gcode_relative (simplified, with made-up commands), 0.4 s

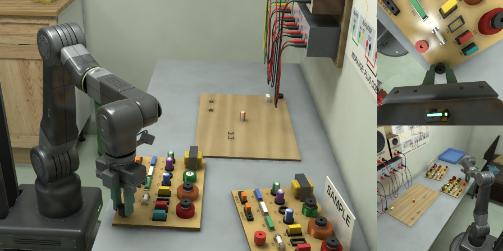R 357 -400 37, 0 1 -100, 86 -51 0, 24. Base. Camera 565 -1333 735, -6 89 -46, 100 7 1

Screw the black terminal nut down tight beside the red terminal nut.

G91 G1 X0.5 Y0.2 Z-0.1 A-0.2 B0.1 C-18.9 S18.6
